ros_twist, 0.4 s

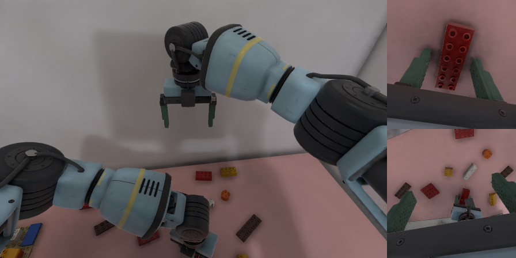R 594 -4 314, 0 0 -100, 0 -100 0, 110. L 370 -11 21, 0 -1 -100, -45 -89 1, 58. Base. Camera 174 -3 633, 77 -3 -63, -3 -100 0

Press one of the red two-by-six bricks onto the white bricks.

right_twist: {linear: {x: 0.000, y: 0.000, z: 0.000}, angular: {x: 0.00, y: 0.00, z: 0.00}}
right_gripper: {position: 0.110}
left_twist: {linear: {x: 0.000, y: 0.000, z: 0.000}, angular: {x: 0.00, y: 0.00, z: 0.00}}
left_gripper: {position: 0.000}
cmd_vel: {linear: {x: 0.000, y: 0.000}, angular: {z: 0.000}}
